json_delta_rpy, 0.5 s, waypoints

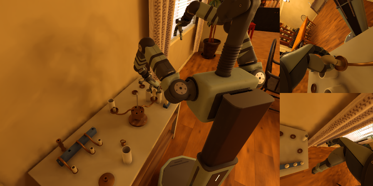R 555 -13 1331, 0 0 -100, 100 0 0, 81, tips 13 -11 103, 20 89 104, 5 90 105, -9 34 55. L 430 196 963, 0 1 -100, 43 90 1, 24, tips 13 -20 104, 20 -58 105, 5 -56 105, -9 -36 46. Base. Camera -432 515 1642, 78 -18 -60, -25 -97 -2

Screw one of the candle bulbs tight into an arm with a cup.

{"right": {"position": {"x": -1.1, "y": -0.2, "z": 0.4}, "rotation": {"roll": 0.1, "pitch": -0.1, "yaw": 0.0}, "thumb": {"thumb_x": -0.1, "thumb_y": 0.3, "thumb_z": 0.1}, "index": {"index_x": 0.1, "index_y": 0.1, "index_z": 0.0}, "middle": {"middle_x": 0.1, "middle_y": 0.0, "middle_z": 0.0}, "ring": {"ring_x": -0.1, "ring_y": 0.0, "ring_z": 0.8}}, "left": {"position": {"x": -2.7, "y": -1.5, "z": -0.2}, "rotation": {"roll": -0.4, "pitch": 0.5, "yaw": -49.2}, "grip": 0.11, "thumb": {"thumb_x": 1.7, "thumb_y": -19.6, "thumb_z": -6.0}, "index": {"index_x": -1.4, "index_y": 10.5, "index_z": -2.9}, "middle": {"middle_x": -0.2, "middle_y": 8.2, "middle_z": -3.0}, "ring": {"ring_x": 0.0, "ring_y": 0.0, "ring_z": -0.1}}, "base": {"forward": 0.2, "left": 0.3, "turn_left": 0.0}}
